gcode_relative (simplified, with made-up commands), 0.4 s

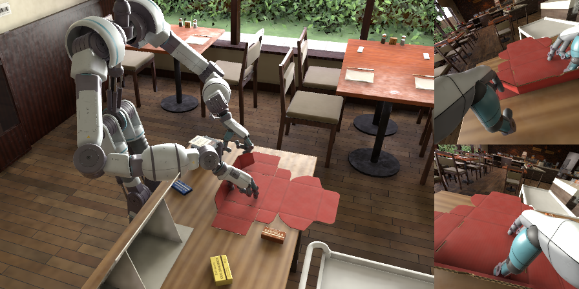R 696 -249 22, 4 34 -94, 99 -14 -1, 62, tips 23 2 154, 21 114 154, 9 54 93. L 594 -34 56, 0 -23 -97, -99 -13 3, 31, tips 24 -24 133, 24 -96 134, 8 -54 93. Base. Camera 1056 -1509 1111, -30 78 -54, 94 35 -1

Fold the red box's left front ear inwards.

T1 G91 G1 X0.0 Y0.0 Z0.0 A0.0 B0.0 C0.0 S47.5
T1 M100 (thumb) -1.1 0.6 -0.1
T1 M100 (index) -0.2 -0.2 0.9
T2 G91 G1 X30.0 Y-18.0 Z1.1 A0.1 B-0.8 C-4.1 S27.4
T2 M100 (index) 0.0 4.2 1.2
